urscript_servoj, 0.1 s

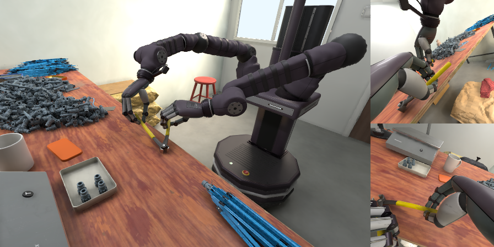R joints 11 70 34 38 134 -38 -163, 865 -81 62, 7 31 -95, 100 -5 6, 3, tips 17 32 140, 21 51 141, 4 49 141, -12 44 135, -27 47 120. L joints 22 61 41 91 -56 -8 0, 771 -21 37, 29 -49 -82, -65 53 -54, 0, tips 16 -47 136, 21 -58 140, 4 -57 139, -13 -61 136, -27 -62 120. Torso joints 382. Camera 1142 476 391, -58 -65 -49, -76 65 3
servoj([0.1993, 1.2231, 0.5909, 0.6593, 2.3421, -0.6635, -2.8413]) # right
rq_move(248) # right
set_thumb([0.017, 0.032, 0.140]) # right
set_index([0.021, 0.051, 0.141]) # right
set_middle([0.004, 0.049, 0.141]) # right
set_ring([-0.012, 0.044, 0.135]) # right
set_little([-0.027, 0.047, 0.120]) # right
servoj([0.3785, 1.0588, 0.7214, 1.5939, -0.9837, -0.1425, -0.0057]) # left
rq_move(255) # left
set_thumb([0.016, -0.047, 0.136]) # left
set_index([0.021, -0.058, 0.140]) # left
set_middle([0.004, -0.057, 0.139]) # left
set_ring([-0.013, -0.061, 0.136]) # left
set_little([-0.027, -0.062, 0.120]) # left
set_torso([0.382])

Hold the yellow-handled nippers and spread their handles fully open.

servoj([0.2447, 1.2182, 0.5854, 0.6975, 2.2886, -0.4981, -2.8355]) # right
rq_move(255) # right
set_thumb([0.016, 0.052, 0.133]) # right
set_index([0.020, 0.040, 0.136]) # right
set_middle([0.005, 0.046, 0.139]) # right
set_ring([-0.012, 0.043, 0.134]) # right
servoj([0.3697, 1.1746, 0.7903, 1.4735, -1.0730, -0.1099, 0.0002]) # left
set_thumb([0.016, -0.055, 0.133]) # left
set_index([0.021, -0.048, 0.137]) # left
set_middle([0.004, -0.054, 0.139]) # left
set_ring([-0.012, -0.058, 0.134]) # left
